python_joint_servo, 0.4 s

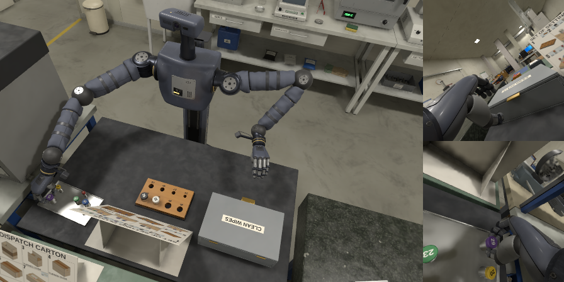R joints 78 41 -92 49 -116 46 -136, 730 -432 847, 0 0 -100, 92 -39 0, 20, tips 15 29 124, 24 65 125, 5 63 125, -10 40 60, -21 40 55. L joints 39 109 -91 138 -54 -60 137, 397 439 957, 70 15 -70, -68 -15 -72, 50, tips 15 -15 124, 21 -79 126, 4 -79 125, -12 -80 122, -27 -82 110. Torso joints 670. Base. Camera 1116 363 2005, -62 -12 -77, -27 96 6
right.servo_j([1.360, 0.718, -1.611, 0.855, -2.022, 0.808, -2.376])
right.gripper.move(0.020)
right.move_thumb(0.015, 0.029, 0.124)
right.move_index(0.024, 0.065, 0.125)
right.move_middle(0.005, 0.063, 0.125)
right.move_ring(-0.010, 0.040, 0.060)
right.move_little(-0.021, 0.040, 0.055)
left.servo_j([0.677, 1.904, -1.592, 2.411, -0.937, -1.041, 2.396])
left.gripper.move(0.050)
left.move_thumb(0.015, -0.015, 0.124)
left.move_index(0.021, -0.079, 0.126)
left.move_middle(0.004, -0.079, 0.125)
left.move_ring(-0.012, -0.080, 0.122)
left.move_little(-0.027, -0.082, 0.110)
torso.move(0.670)
base.move(0.000, 0.000, 0.000)

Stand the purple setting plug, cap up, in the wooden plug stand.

right.servo_j([1.385, 0.733, -1.608, 0.885, -2.022, 0.837, -2.375])
right.gripper.move(0.005)
right.move_thumb(0.019, 0.056, 0.114)
right.move_index(0.021, 0.050, 0.120)
right.move_middle(0.005, 0.051, 0.120)
right.move_ring(-0.010, 0.040, 0.058)
right.move_little(-0.021, 0.040, 0.053)
left.servo_j([0.676, 1.905, -1.594, 2.411, -0.940, -1.042, 2.399])
left.gripper.move(0.049)
